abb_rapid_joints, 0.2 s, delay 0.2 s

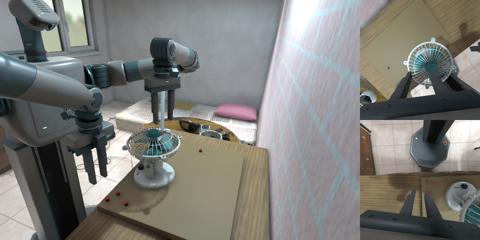R joints 121 22 -116 132 -75 62 99, 413 -74 176, 0 0 -100, 0 100 0, 30. L joints 101 46 -77 125 109 -103 -118, 462 208 285, 0 0 -100, -35 -94 0, 56. Torso joints 674. Base. Camera 889 -386 611, -46 79 -41, 85 52 3
T_ROB_R: MoveAbsJ [121.0,22.3,-116.0,131.7,-75.4,62.5,99.1], vmax, fine, tool0;
T_ROB_R: g_MoveTo 29.7;
T_ROB_L: MoveAbsJ [101.4,46.0,-76.5,125.0,109.1,-103.0,-118.4], vmax, fine, tool0;
T_ROB_L: g_MoveTo 55.7;
Set_torso [673.7];
Set_base [0.0,0.0,0.0];

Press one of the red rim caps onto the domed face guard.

T_ROB_R: MoveAbsJ [110.8,15.0,-118.7,132.7,-89.8,59.7,78.6], vmax, fine, tool0;
T_ROB_L: MoveAbsJ [97.2,61.3,-79.9,119.9,101.0,-102.4,-117.7], vmax, fine, tool0;
Set_torso [674.5];
Set_base [-0.2,-0.1,0.0];
